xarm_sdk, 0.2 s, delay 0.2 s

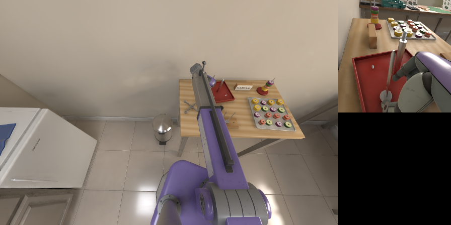R 818 142 75, 47 -11 -88, -22 -97 0, 20, tips 15 19 122, 16 76 123, 7 34 77, -8 29 73, -17 31 64. Base. Camera 21 197 810, 49 19 -85, 36 -93 0
arm.set_servo_cartesian([817.7, 142.1, 75.3, 179.9, -28.8, -12.8])
arm.set_gripper_position(187)
arm.move_thumb(14.5, 19.3, 121.7)
arm.move_index(15.6, 75.9, 123.3)
arm.move_middle(6.8, 33.6, 77.0)
arm.move_ring(-8.4, 29.3, 72.8)
arm.move_little(-17.3, 31.1, 64.1)
base.move(0.0, 0.0, 0.0)

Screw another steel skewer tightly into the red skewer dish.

arm.set_servo_cartesian([803.3, 138.1, 156.7, 180.0, -28.8, 4.9])
arm.set_gripper_position(186)
arm.move_thumb(15.2, 19.7, 122.3)
arm.move_index(15.2, 75.6, 123.3)
arm.move_middle(5.8, 36.1, 85.4)
arm.move_ring(-8.6, 30.9, 77.1)
arm.move_little(-17.3, 31.1, 68.1)
base.move(0.1, 0.0, 0.0)
